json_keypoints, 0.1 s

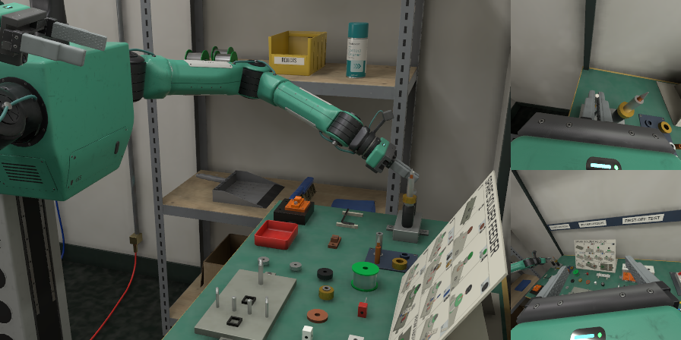R 381 -383 530, 91 31 -28, 31 -95 -3, 110. L 803 358 136, 85 -3 -53, -4 -100 -1, 5. Base. Camera 818 -1051 622, -28 90 -33, 96 29 0
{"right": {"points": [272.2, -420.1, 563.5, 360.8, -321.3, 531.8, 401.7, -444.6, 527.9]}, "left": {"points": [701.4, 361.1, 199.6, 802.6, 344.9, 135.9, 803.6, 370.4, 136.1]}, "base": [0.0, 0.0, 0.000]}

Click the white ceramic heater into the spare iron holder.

{"right": {"points": [274.8, -419.3, 563.5, 363.3, -320.4, 531.5, 404.2, -443.8, 527.7]}, "left": {"points": [703.6, 360.8, 185.1, 803.5, 346.9, 119.2, 804.3, 366.9, 119.3]}, "base": [0.1, -0.1, -0.001]}
